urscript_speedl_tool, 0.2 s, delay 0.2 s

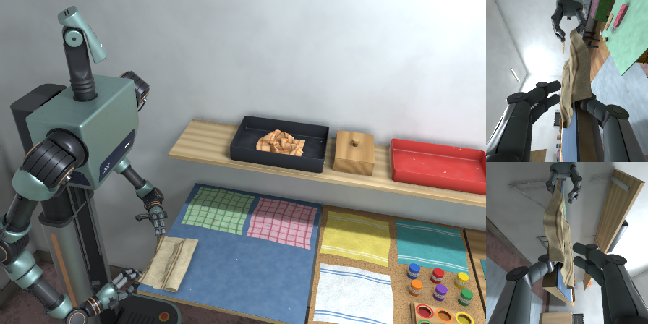R -341 1181 1005, 69 1 72, 3 -100 -1, 17, tips 0 -17 145, 12 17 146, -12 17 146. L -292 1182 1212, 29 2 -96, -3 100 1, 18, tips 0 18 145, 12 -17 146, -12 -18 146. Base. Camera 1975, 1 56 83, 100 -2 0

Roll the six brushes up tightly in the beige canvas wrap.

speedl(in_tool([0.001, -0.011, 0.000, 0.00, 0.00, 0.00]), a=5) # right
rq_move(247) # right
set_thumb([0.000, 0.014, 0.001]) # right
set_index([0.000, -0.009, 0.001]) # right
set_middle([0.000, -0.009, 0.001]) # right
speedl(in_tool([-0.001, 0.008, 0.002, 0.00, 0.00, 0.00]), a=5) # left
rq_move(243) # left
set_thumb([0.000, -0.012, 0.001]) # left
set_index([0.000, 0.012, 0.000]) # left
set_middle([0.000, 0.006, -0.001]) # left
set_base([0.000, 0.000, 0.00])
